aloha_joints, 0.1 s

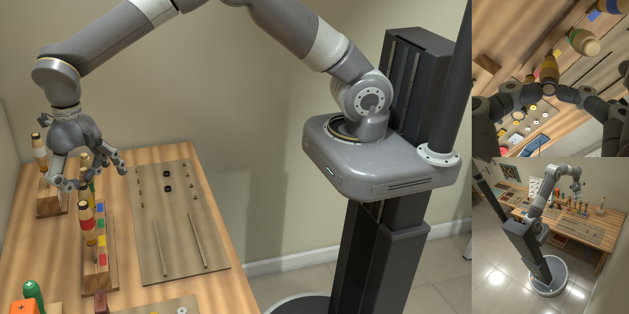R joints 13 44 7 77 -25 70 118, 707 -93 1111, 0 0 -100, -78 -62 0, 14, tips 0 -21 159, 30 94 176, 0 16 161, -30 94 176. Torso joints 916. Base. Camera 631 819 1721, -26 -80 -54, -95 31 1
[0.223, 0.766, 0.124, 1.345, -0.433, 1.221, 2.051, 0.09, 0.000, -0.021, 0.159, 0.030, 0.094, 0.176, 0.000, 0.016, 0.161, -0.030, 0.094, 0.176, 0.916, 0.000, 0.000, 0.000]

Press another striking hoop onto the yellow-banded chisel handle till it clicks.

[0.219, 0.786, 0.121, 1.312, -0.445, 1.269, 2.032, 0.00, 0.000, -0.004, 0.148, 0.030, 0.090, 0.178, 0.000, -0.010, 0.143, -0.030, 0.090, 0.178, 0.917, 0.000, 0.000, 0.000]
